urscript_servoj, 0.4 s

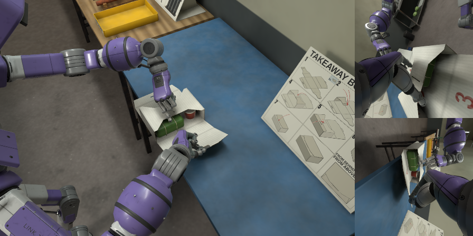R joints 68 56 -37 101 83 -44 -90, 611 -221 93, 79 0 -61, -4 100 -6, 0, tips 15 36 123, 18 47 124, 6 45 62, -10 43 56. L joints 93 15 -48 60 87 -82 -97, 613 2 67, 33 -21 -92, 52 85 0, 70, tips 15 12 123, 15 -102 125, 7 -43 74, -10 -40 66. Torso joints 370. Base. Camera 353 -712 867, 24 62 -75, 90 -44 -7
servoj([1.1822, 0.9791, -0.6450, 1.7622, 1.4540, -0.7639, -1.5621]) # right
rq_move(255) # right
set_thumb([0.015, 0.036, 0.123]) # right
set_index([0.018, 0.047, 0.124]) # right
set_middle([0.006, 0.045, 0.062]) # right
set_ring([-0.010, 0.043, 0.056]) # right
servoj([1.6294, 0.2583, -0.8447, 1.0517, 1.5235, -1.4320, -1.6929]) # left
rq_move(70) # left
set_thumb([0.015, 0.012, 0.123]) # left
set_index([0.015, -0.102, 0.125]) # left
set_middle([0.007, -0.043, 0.074]) # left
set_ring([-0.010, -0.040, 0.066]) # left
set_torso([0.370])
set_base([0.000, 0.000, 0.0000])

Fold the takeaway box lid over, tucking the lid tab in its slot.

servoj([1.3805, 0.8872, -0.8629, 1.8820, 0.8868, -1.1248, -1.3394]) # right
set_thumb([0.018, 0.049, 0.119]) # right
set_index([0.019, 0.035, 0.119]) # right
set_middle([0.007, 0.045, 0.062]) # right
set_thumb([0.015, 0.011, 0.123]) # left
set_index([0.015, -0.105, 0.124]) # left
set_base([0.000, 0.000, -0.0001])
